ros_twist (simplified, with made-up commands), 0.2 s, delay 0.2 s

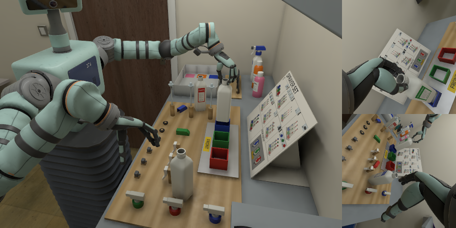R 430 -321 271, 28 -20 -94, 57 82 -1, 81, tips 13 -10 103, 20 89 104, 6 90 105. L 622 144 276, 0 1 -100, -94 34 0, 19, tips 12 -23 104, 21 -54 106, 5 -54 104. Base. Camera 635 -724 647, -24 82 -52, 97 24 -5

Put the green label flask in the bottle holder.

right_twist: {linear: {x: 0.000, y: -0.002, z: -0.001}, angular: {x: 0.00, y: 0.00, z: 0.00}}
right_gripper: {position: 0.081}
right_thumb: {thumb_x: 0.000, thumb_y: 0.000, thumb_z: 0.000}
right_index: {index_x: 0.000, index_y: 0.000, index_z: 0.000}
right_middle: {middle_x: 0.000, middle_y: 0.000, middle_z: 0.000}
left_twist: {linear: {x: 0.002, y: -0.154, z: -0.012}, angular: {x: 0.00, y: 0.00, z: 0.00}}
left_gripper: {position: 0.004}
left_thumb: {thumb_x: 0.000, thumb_y: 0.000, thumb_z: 0.000}
left_index: {index_x: 0.000, index_y: 0.000, index_z: 0.000}
left_middle: {middle_x: 0.000, middle_y: 0.000, middle_z: 0.000}
cmd_vel: {linear: {x: 0.000, y: 0.000}, angular: {z: 0.00}}
